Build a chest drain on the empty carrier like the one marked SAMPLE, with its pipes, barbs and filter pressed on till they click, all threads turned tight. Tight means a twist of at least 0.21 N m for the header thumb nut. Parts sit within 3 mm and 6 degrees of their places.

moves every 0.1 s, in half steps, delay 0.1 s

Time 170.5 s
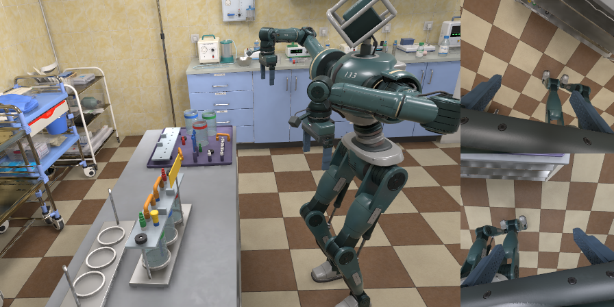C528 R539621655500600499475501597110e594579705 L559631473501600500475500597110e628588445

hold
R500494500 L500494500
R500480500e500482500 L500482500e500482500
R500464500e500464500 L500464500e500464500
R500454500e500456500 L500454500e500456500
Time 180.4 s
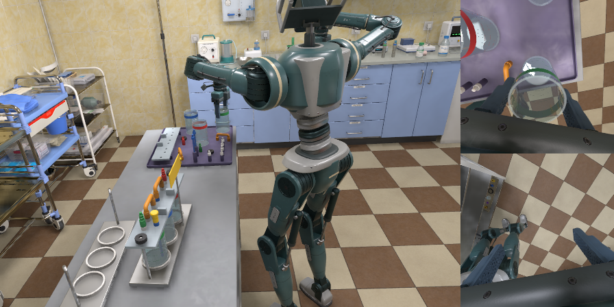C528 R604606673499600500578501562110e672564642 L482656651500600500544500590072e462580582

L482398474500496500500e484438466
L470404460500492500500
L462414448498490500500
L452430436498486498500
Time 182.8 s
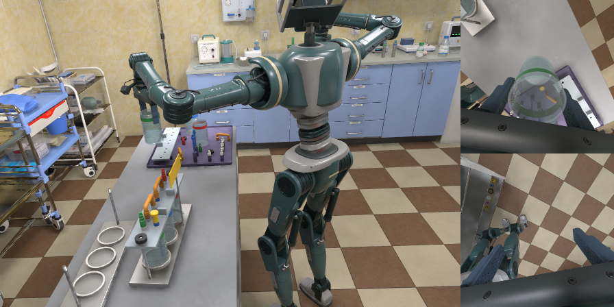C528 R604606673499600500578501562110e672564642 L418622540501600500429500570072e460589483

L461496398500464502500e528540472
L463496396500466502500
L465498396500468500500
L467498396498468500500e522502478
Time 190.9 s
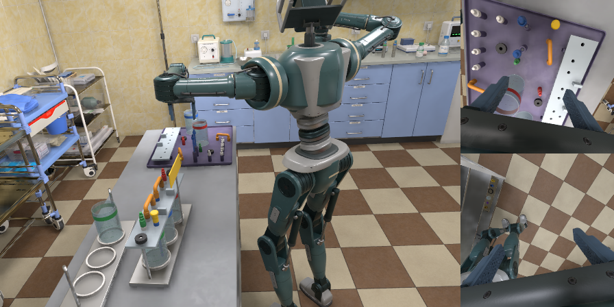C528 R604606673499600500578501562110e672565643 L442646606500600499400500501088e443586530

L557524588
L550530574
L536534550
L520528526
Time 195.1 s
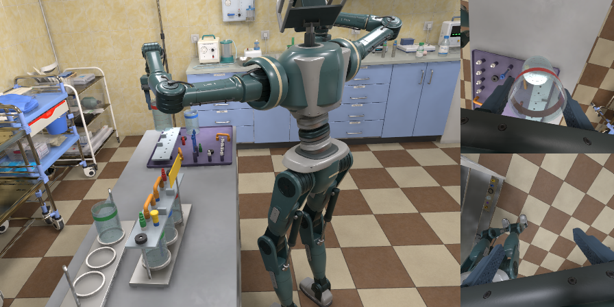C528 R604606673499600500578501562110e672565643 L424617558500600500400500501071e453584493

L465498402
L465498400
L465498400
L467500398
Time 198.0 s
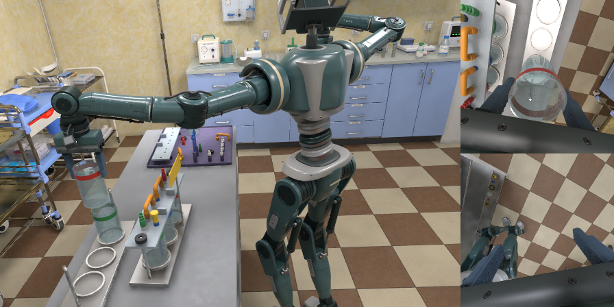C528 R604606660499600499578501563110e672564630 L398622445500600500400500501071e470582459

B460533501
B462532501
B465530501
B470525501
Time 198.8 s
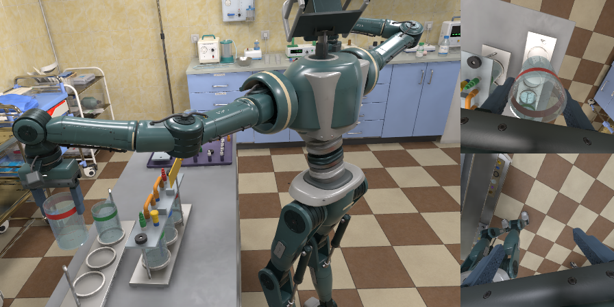C528 R603606622499600500578501563110e671564593 L398622406500600500400500500071e470582421

hold
hold
hold
hold
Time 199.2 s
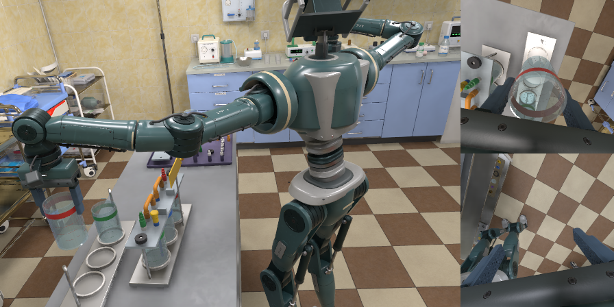C528 R603606623499600500578501563110e671564593 L398622407500600500400500500071e470582421

hold
L500524502
L500552504
L500576504
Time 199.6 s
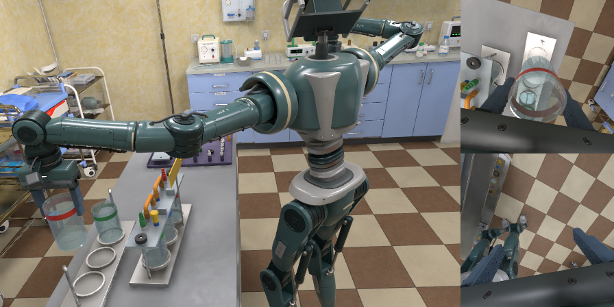C528 R603606623499600500578501563110e671564593 L398624407500600500400500500071e471583421

L500590504
L500596506
L500592506498500500500
L500574504
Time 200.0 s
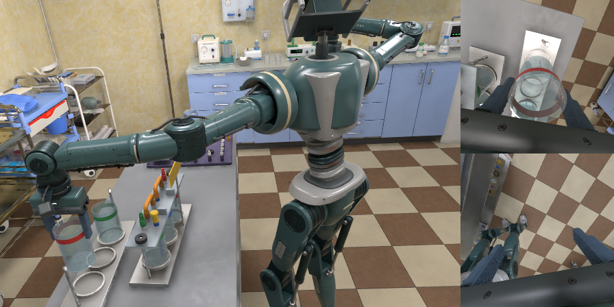C528 R603606623499600500578501563110e671564593 L398646408500600500400500500071e472585419

L500552502e492514504
L500526500
hold
hold
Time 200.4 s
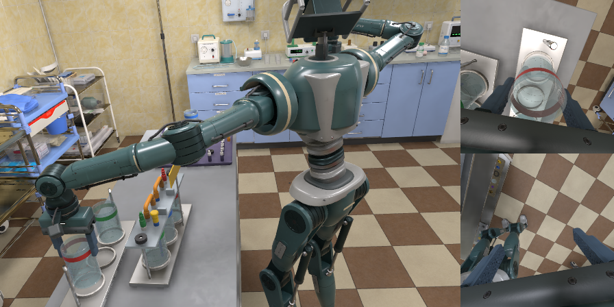C528 R603606623499600500578501563110e671565593 L398656408500600499400500501071e471587420

hold
L500500500
L500504500
L498508500
L498510500
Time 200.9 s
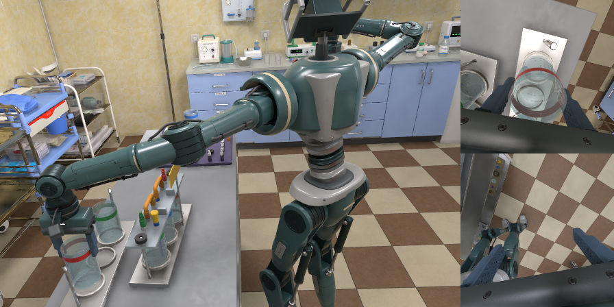C528 R603606623499600500578501563110e671565593 L398656408500600499400500501071e471587420

L498510500
L500510500
L500510500
L500510500
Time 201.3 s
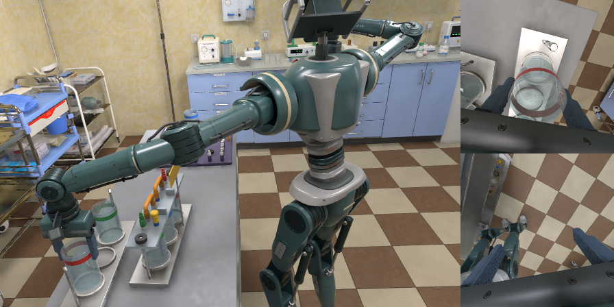C528 R603606623499600500578501563110e671565593 L398658408500600499400500501071e470588421

L500510500
L500510500
L500510500
L500510500
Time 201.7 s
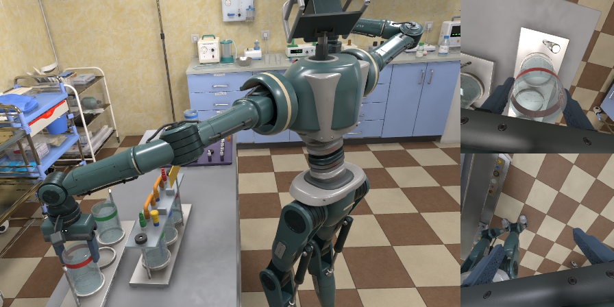C528 R603606623499600500578501563110e671565593 L398661408500600499400500501071e469588421

L500510500
hold
L500500500
hold
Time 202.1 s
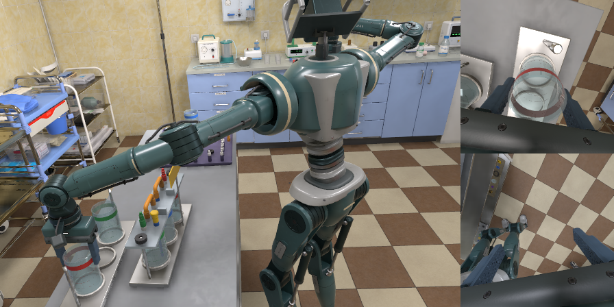C528 R603606623499600500578501563110e671565593 L398663408500600499400500501071e469588422

hold
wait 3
L500500500500500500517
hold
hold
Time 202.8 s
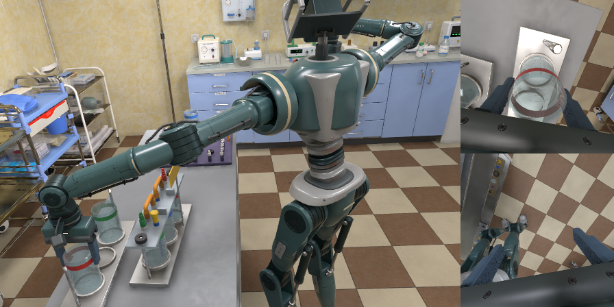C528 R603606623499600500578501563110e671565593 L398663408500600499400500501077e469588422

hold
L500498500
L500490500
L500476500
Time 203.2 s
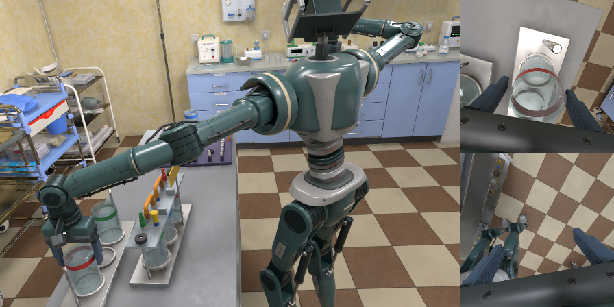C528 R603606623499600500578501563110e671565593 L398662408500600499400500501088e469588422

L502448506
L502424518
L500432550
L501454584
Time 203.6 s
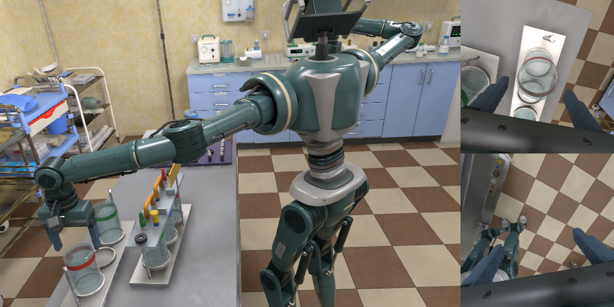C528 R603606623499600500578501563110e671565593 L398650411500600499400500500088e472586420

L501472604
L501482608
L501488610e482508512
L501492608
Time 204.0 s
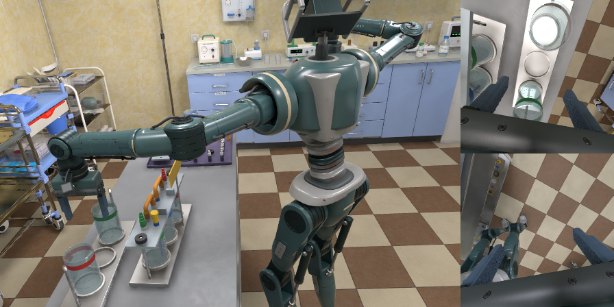C528 R603606623499600500578501563110e671565593 L398644436500600499400500500088e471585420

L501494608502502498500
L501496610
L501498610502500500500
L501500608
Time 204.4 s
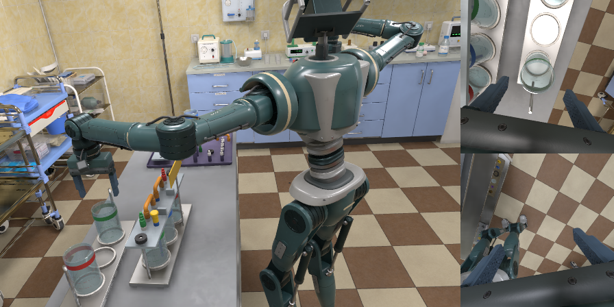C528 R603606623499600500578501563110e671565593 L398643457500600499400500501088e466586424

L501500608
L501500608
L501500608
L501500610
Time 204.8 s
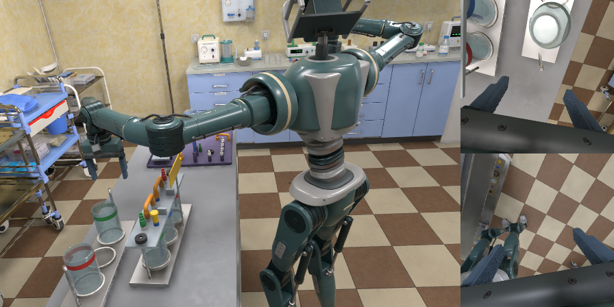C528 R603606623499600500578501563110e671565593 L398643484500600500400500501088e456589437

L501502610
L499502608
L501504606
L501506608e469502580
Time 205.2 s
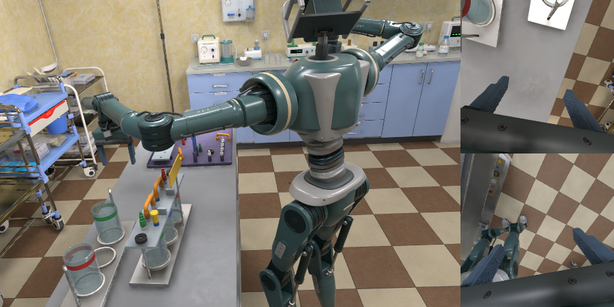C528 R603606623499600500578501563110e671565593 L398644508500600500400500501088e448592452

L501508608e475504584
L499510608e479506590
L501520606
L501524600
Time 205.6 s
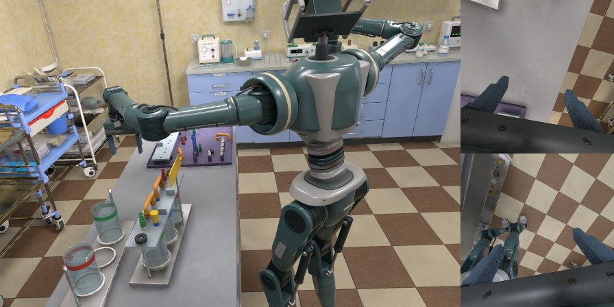C528 R603606623499600500578501563110e671565593 L398647532500600500400500501088e443593472

L500532576
L500536548500500502500
L500524522
hold
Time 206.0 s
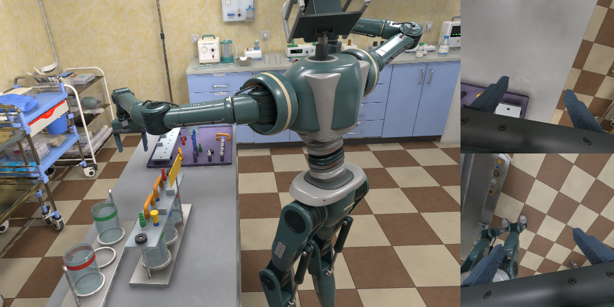C528 R603606623499600500578501563110e671565593 L399653544500600500400500501088e443595483

hold
hold
hold
B501499497
B505497488
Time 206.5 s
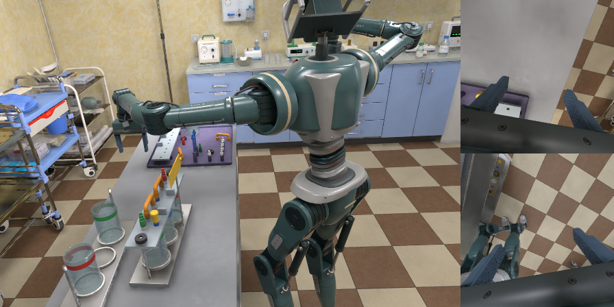C528 R603606623499600500578501563110e671565593 L398653544500600500400500501088e443596484

L500500502 B511494474
B517490460
B522486448
B525484439
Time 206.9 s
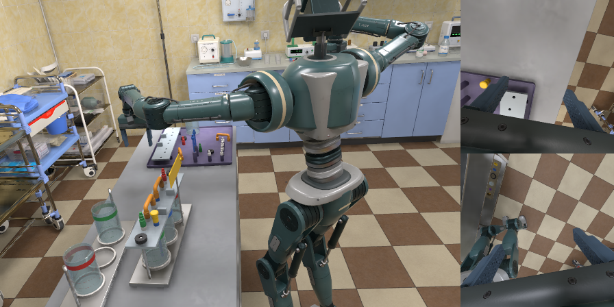C528 R612606626499600500583501556110e679565589 L402653566500600500401500510088e440596507

B527482432
B529481429
B529481428
B528482431
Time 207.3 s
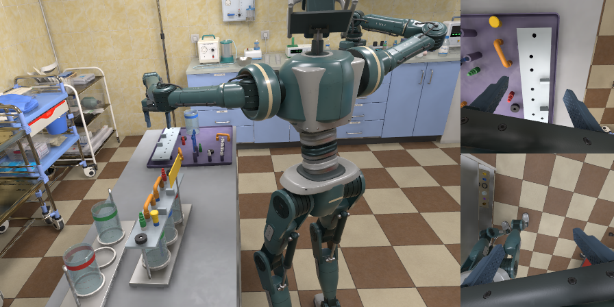C528 R635606629499600500593501537110e693565579 L417653615500600500405500531088e442596550

B525484437
B522486445
B518489457
B512492470
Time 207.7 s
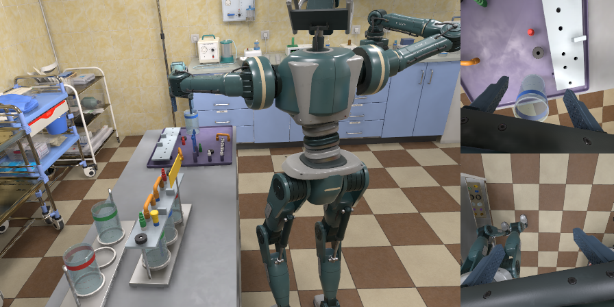C528 R656606629499600500598501519110e703565570 L439653655500600500412500548088e451596584

B506496484
hold
hold
hold
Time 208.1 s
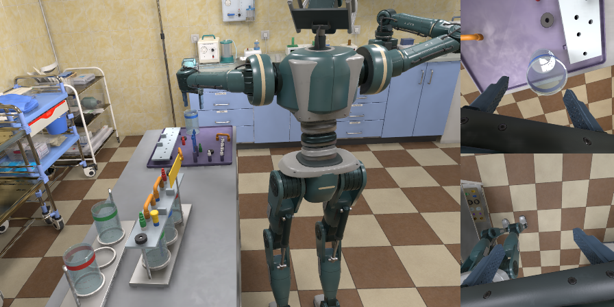C528 R661606628499600500599501515110e704565568 L445653663500600500414500551088e453596589

hold
hold
L486498498
L472496496498500500500
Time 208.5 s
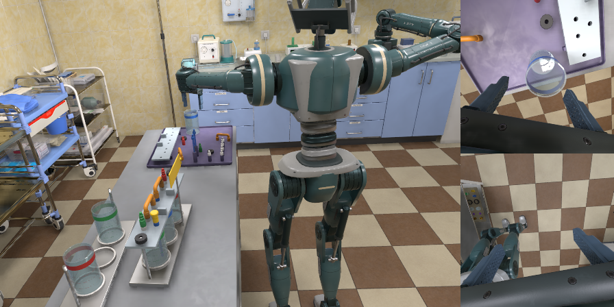C528 R661606628499600500599501515110e704565568 L444653663500600500414500551088e452596588

L478496498
hold
hold
hold
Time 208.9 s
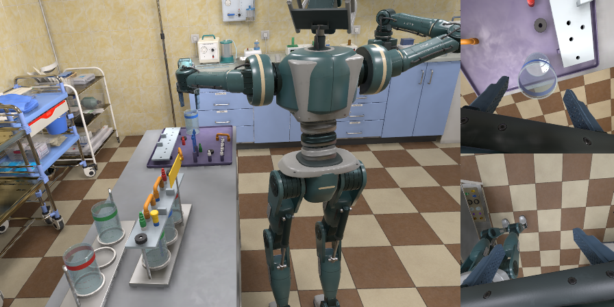C528 R661606628499600500599501515110e704565568 L441653663500600499414500551088e453595589

L500518500
L500536502
L500548502
L500550502
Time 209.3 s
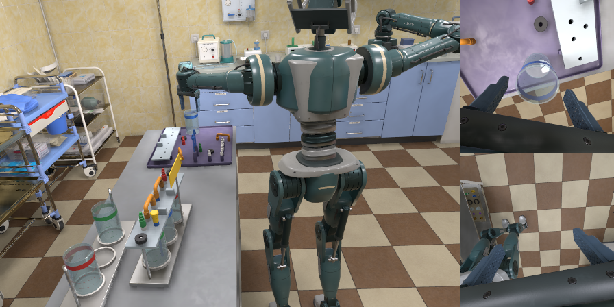C528 R660606628499600500599501515110e704565568 L441658663500600499414500551088e453597589

L500546500
L500536500
L500520500
L500506500
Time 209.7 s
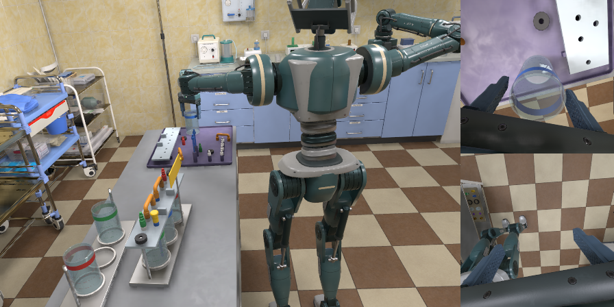C528 R660606628499600500599501515110e704565568 L441667663500600499414500551088e454601590

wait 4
L500500500500500500480
hold
hold
hold
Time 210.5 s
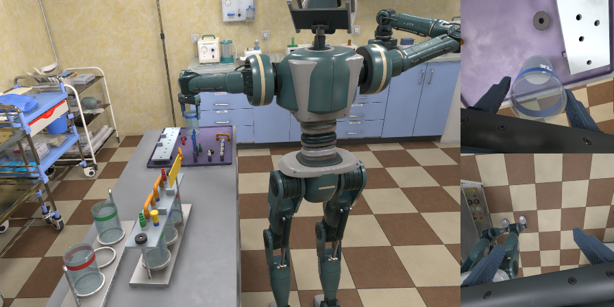C528 R660606628499600500599501515110e704565568 L441667663500600499414500551078e454601590

hold
hold
L500494500500500500497
L500486500
L494466490
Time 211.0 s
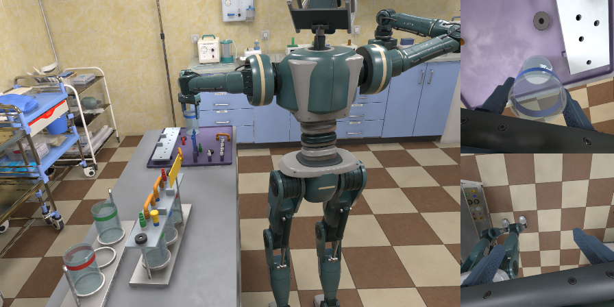C528 R660606628499600500599501515110e704565568 L441666663500600499414500551071e454601590

L484442472
L472432450
L462438428
L453448416
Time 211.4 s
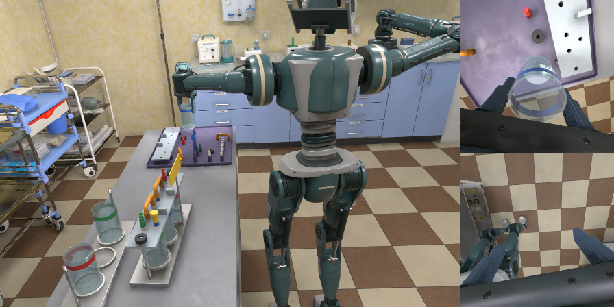C528 R661606628499600500599501515110e704565568 L436654655499600499414500551071e450597583

L451456412
L451460412
L449462410
L449464410
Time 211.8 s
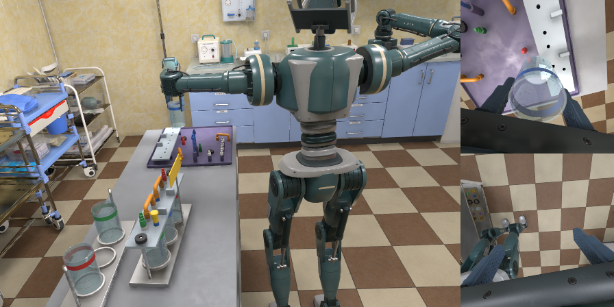C528 R660606628499600500599501515110e704565568 L425644635499600500414500551071e442592565

L449464410
L449466408
L449468408
L449468408
